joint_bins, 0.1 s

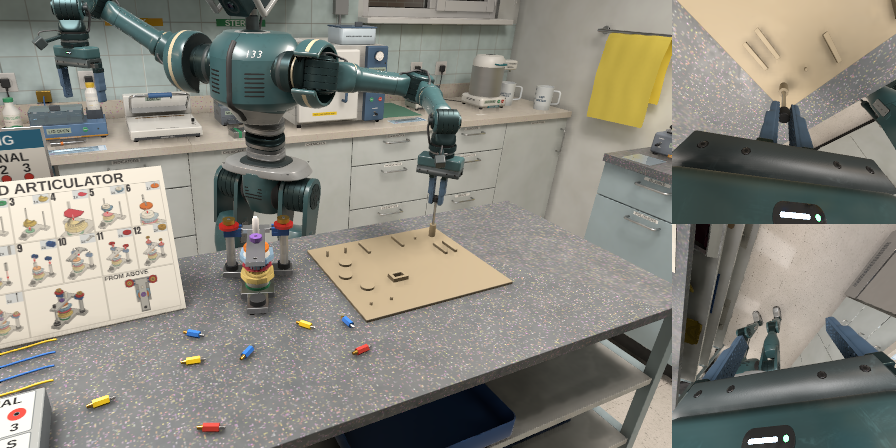R joints -23 123 37 114 -58 86 -140, 375 -300 341, 0 0 -100, 0 -100 0, 110. L joints 99 139 -105 113 -101 85 -29, 90 591 116, -1 0 -100, -7 -100 0, 14. Torso joints 504. Base. Camera 1299 813 600, -83 -35 -43, -40 92 3

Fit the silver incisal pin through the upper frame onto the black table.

128 128 128 128 128 128 128 255 123 129 142 131 136 136 129 0 128 128 128 128
